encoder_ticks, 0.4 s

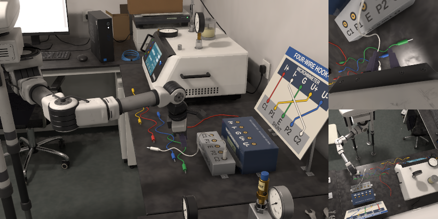R joints 73 89 -88 87 -84 76 33, 786 -243 93, 23 18 -96, -31 -92 -25, 27. Torso joints 621. Camera 417 -1430 804, 22 88 -42, 97 -24 -1
2884,3059,1048,3043,1089,2918,2423,27,621

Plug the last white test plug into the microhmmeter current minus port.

2757,3078,1005,2899,1236,3133,2515,27,621
